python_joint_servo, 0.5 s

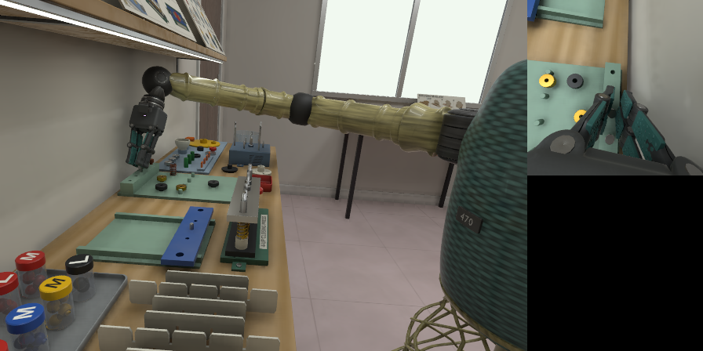R joints 89 54 98 78 -70 -79 -51, 887 -357 73, 13 46 -88, 96 -28 0, 14. Torso joints 445. Base. Camera 616 493 315, -8 -95 -30, -100 6 7
arm.servo_j([1.560, 0.942, 1.716, 1.361, -1.224, -1.379, -0.884])
arm.gripper.move(0.014)
torso.move(0.445)
base.move(0.000, 0.000, 0.000)

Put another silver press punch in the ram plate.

arm.servo_j([1.584, 0.935, 1.744, 1.353, -1.225, -1.424, -0.867])
arm.gripper.move(0.007)
